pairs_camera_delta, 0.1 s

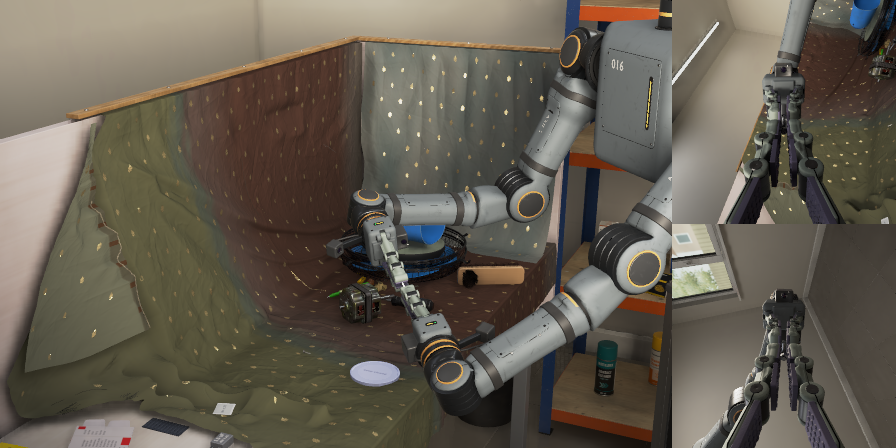R 109 95 1705, 23 53 -82, 12 82 56, 6. L 124 124 1658, -24 -52 82, 13 82 56, 6. Camera 906, -1 -95 -31

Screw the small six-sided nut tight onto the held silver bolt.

R: position x=+1 y=+0 z=+0 rotation rx=+2.6 ry=+5.7 rz=-9.4 grip=-6 | L: position x=+0 y=+0 z=+0 rotation rx=-2.6 ry=-5.7 rz=+9.3 grip=-6
